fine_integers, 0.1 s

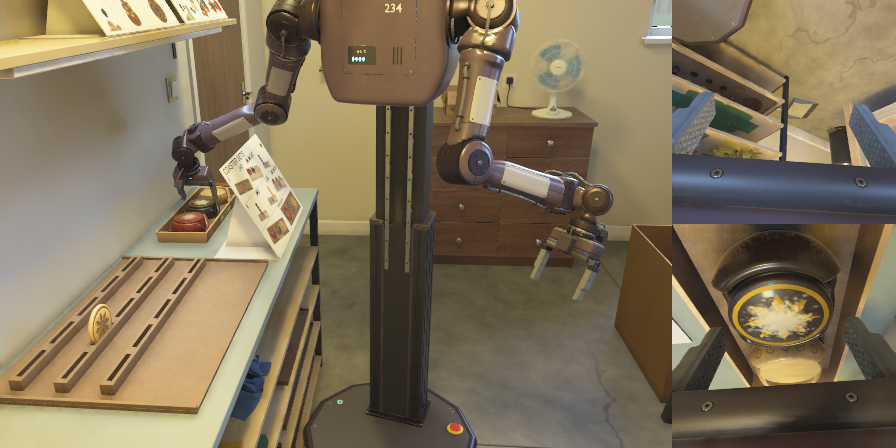R -181 -713 78, -45 -13 -89, 26 -96 1, 97. L 85 411 70, 35 -29 -89, 64 77 0, 110. Base. Camera 1356 375 696, -87 -34 -37, -36 93 -2
-18117,-71273,7818,29571,3952,-7270,9659,8493,41055,7045,9160,25262,-2210,11000,0,0,0

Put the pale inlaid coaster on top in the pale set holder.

-13523,-71855,8999,29694,2736,-6391,10159,8482,41089,7015,9158,25266,-2214,11000,-15,-2,1
